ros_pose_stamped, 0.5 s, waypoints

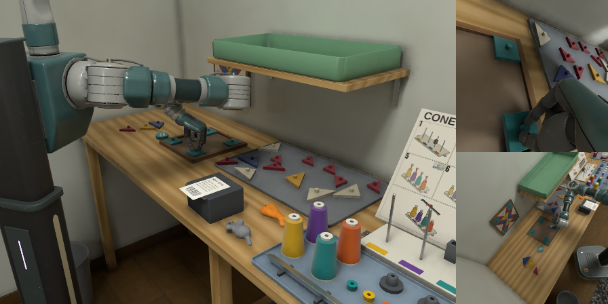R 469 -227 36, -1 1 -100, 27 -96 -1, 2, tips 15 32 125, 16 55 126, 6 43 68, -10 41 60, -21 40 54. Base. Camera -732 -727 558, 88 28 -39, 29 -96 -3
pose: {position: {x: 0.4691, y: -0.2265, z: 0.0364}, orientation: {x: -0.991, y: -0.136, z: 0.003, w: 0.004}}
gripper: {position: 0.0025}
thumb: {thumb_x: 0.0147, thumb_y: 0.0317, thumb_z: 0.1249}
index: {index_x: 0.0161, index_y: 0.0548, index_z: 0.1261}
middle: {middle_x: 0.0062, middle_y: 0.0434, middle_z: 0.0677}
ring: {ring_x: -0.0101, ring_y: 0.0413, ring_z: 0.0599}
little: {little_x: -0.0213, little_y: 0.0403, little_z: 0.0542}
base: {forward: 0.0000, left: 0.0000, turn_left: 0.000}

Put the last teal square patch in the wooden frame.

pose: {position: {x: 0.4628, y: -0.2271, z: 0.0315}, orientation: {x: -0.991, y: -0.136, z: 0.003, w: 0.004}}
gripper: {position: 0.0000}
thumb: {thumb_x: 0.0150, thumb_y: 0.0373, thumb_z: 0.1235}
index: {index_x: 0.0171, index_y: 0.0488, index_z: 0.1242}
middle: {middle_x: 0.0062, middle_y: 0.0437, middle_z: 0.0671}
ring: {ring_x: -0.0102, ring_y: 0.0415, ring_z: 0.0593}
little: {little_x: -0.0208, little_y: 0.0407, little_z: 0.0538}
base: {forward: -0.0001, left: 0.0001, turn_left: 0.000}
